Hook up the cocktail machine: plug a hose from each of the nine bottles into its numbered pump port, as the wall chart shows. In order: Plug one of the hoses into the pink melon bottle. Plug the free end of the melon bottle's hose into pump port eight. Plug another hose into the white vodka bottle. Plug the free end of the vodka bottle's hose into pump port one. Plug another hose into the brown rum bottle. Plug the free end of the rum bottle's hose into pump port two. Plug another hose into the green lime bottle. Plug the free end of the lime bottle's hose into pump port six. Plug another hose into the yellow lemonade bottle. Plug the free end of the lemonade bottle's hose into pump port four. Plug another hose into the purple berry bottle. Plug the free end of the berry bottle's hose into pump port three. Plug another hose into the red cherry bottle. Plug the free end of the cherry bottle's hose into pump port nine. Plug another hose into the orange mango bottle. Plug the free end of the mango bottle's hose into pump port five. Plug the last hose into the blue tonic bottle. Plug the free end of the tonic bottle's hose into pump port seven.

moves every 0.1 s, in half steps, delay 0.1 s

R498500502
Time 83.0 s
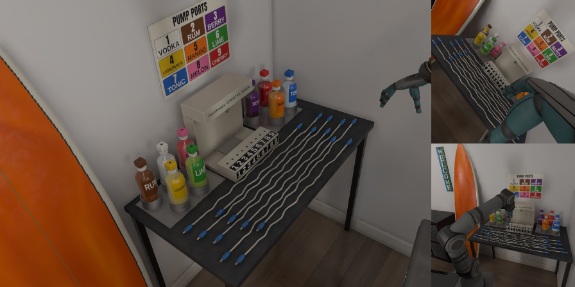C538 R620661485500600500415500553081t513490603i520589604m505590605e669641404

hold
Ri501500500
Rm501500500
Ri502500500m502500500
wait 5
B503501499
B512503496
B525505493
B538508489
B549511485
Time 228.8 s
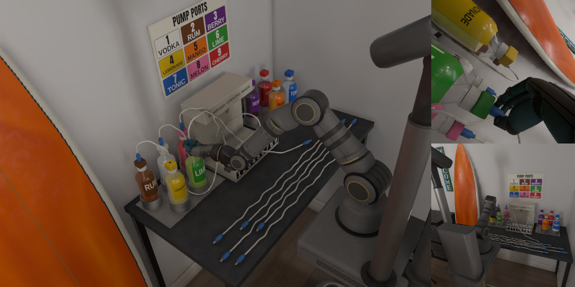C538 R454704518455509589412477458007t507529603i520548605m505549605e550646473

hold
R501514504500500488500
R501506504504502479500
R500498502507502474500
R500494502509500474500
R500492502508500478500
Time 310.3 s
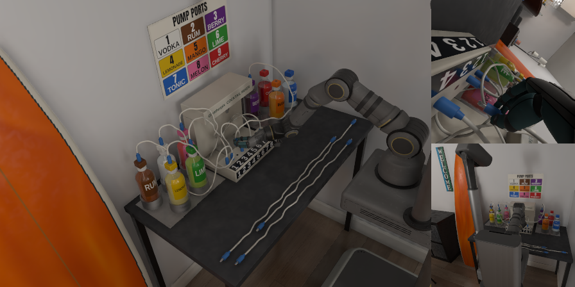C538 R496731550415521549449491415008t512528605i520549606m505548605e586658520

hold
hold
hold
hold
R500510500
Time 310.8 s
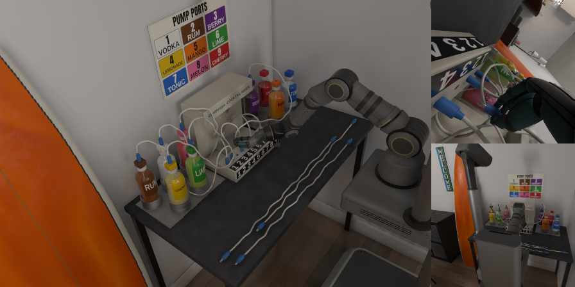C538 R496731550415521549449491415008t512528605i520549606m505548605e586658520

R502520500
R502534500
R502544500
R502548500
R502546500
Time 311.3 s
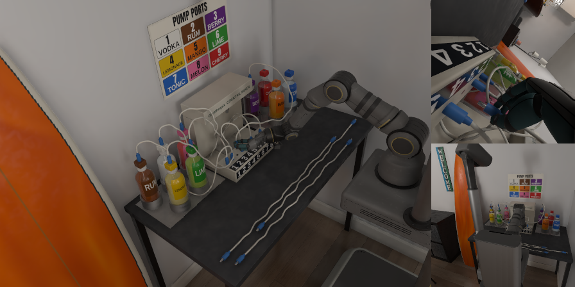C538 R496735550415521549449491415008t512528605i520549606m505548605e585663521

R502536500
R502526500
R500516502497500496500
R500510502495500495500
R500506502
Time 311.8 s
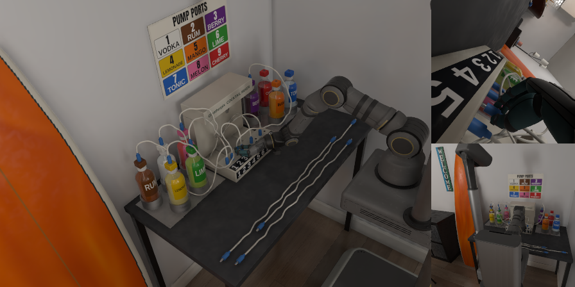C538 R496742549415521548449490415008t512528605i520549606m505548605e584666522

hold
R500504502t503519493i499490496m500492496
Rt503521492i498489496m500491496
Rt503523491i498488495m499490495
hold
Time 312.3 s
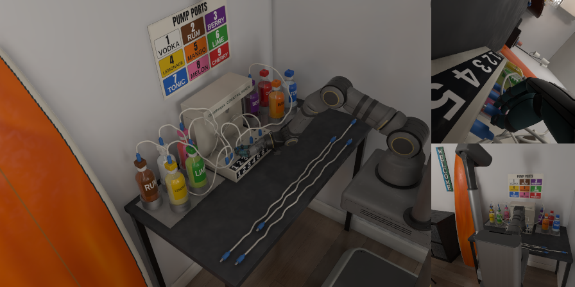C538 R496742549415523548449490415008t512528605i520549606m506548605e584666522

hold
R501510504498500500500
R503516505495500503500
R504526507491500504500
R504532507489500504500
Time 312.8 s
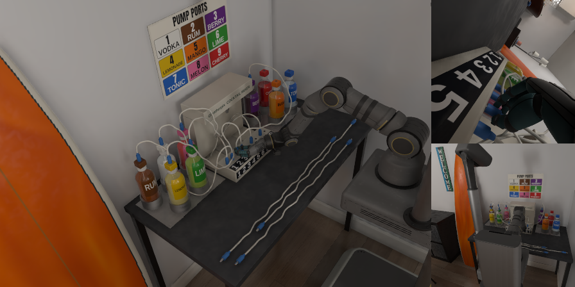C538 R497743550415523547449487415007t511528605i520549606m504548605e583668523

R504534509487500505500
R504536509489500504500
R504534509490500502500
hold
hold
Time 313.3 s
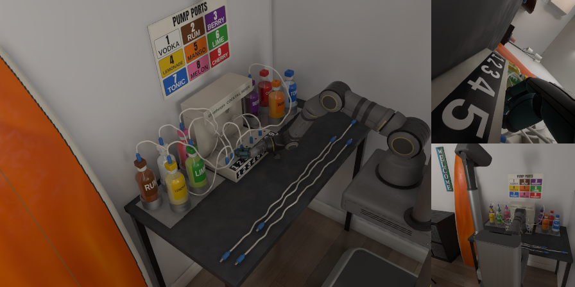C538 R497745550414522545450479416007t508531604i521550606m503551606e583673525

hold
hold
hold
hold
hold
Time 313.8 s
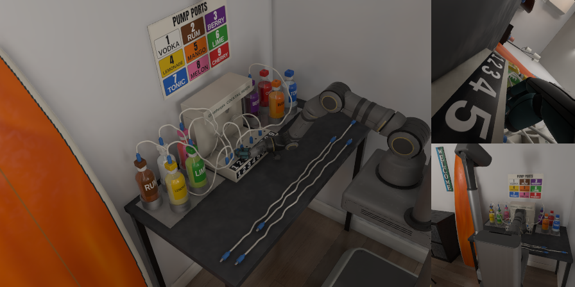C538 R497746550413521545451479416007t508531604i521550606m503551606e583673525

hold
hold
R502522508
R504524509
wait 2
R501516506505502493500
R500508502508502490500
R500500500512502487500
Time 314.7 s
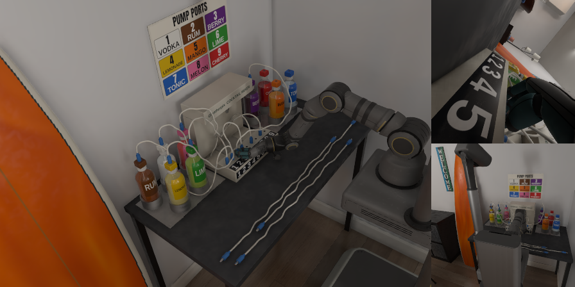C538 R497746550414521545451480416007t508532604i521550606m503552606e583673525

R498496498514502487500
R498494498
R498494498t504515495i498490497m501490497
R500496498504500497500t500506498i499497499m500497499
Rt499501500i500501500m499501500
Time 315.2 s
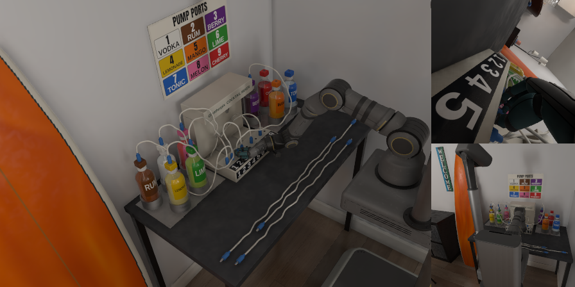C538 R497745550415523548449488415008t510530605i521550606m504550606e583669523

Rt498500500i500502500m499503500
Rt499500499i500502500m499503500
Rt499499499i500503500m500503500
Rt500495499i499505500m500506500
Rt502494499m501504499
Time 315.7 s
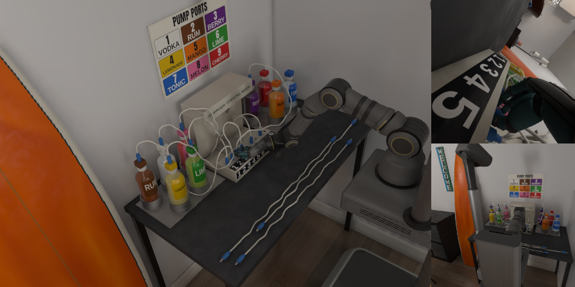C538 R497745550415523548449489415014t509527604i521554606m503553606e583669523

Rt503496500i499502499m502503499
Rm502502500
R500500502t502499501m502502501
hold
R500500502t501497500i500501500m501503500
R506498499t501497500m501503500
